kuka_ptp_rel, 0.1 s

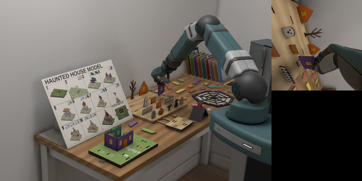R joints 103 59 74 -3 -49, -127 -731 909, -52 -25 -81, 40 -91 2, 0, tips 15 39 124, 21 53 125, 5 54 125. Torso joints 674. Base. Camera 1101 878 1620, -52 -78 -35, -84 54 3

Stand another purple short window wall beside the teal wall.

PTP_REL {A1 -1.18, A2 -2.46, A3 4.78, A4 -1.97, A5 -0.26}
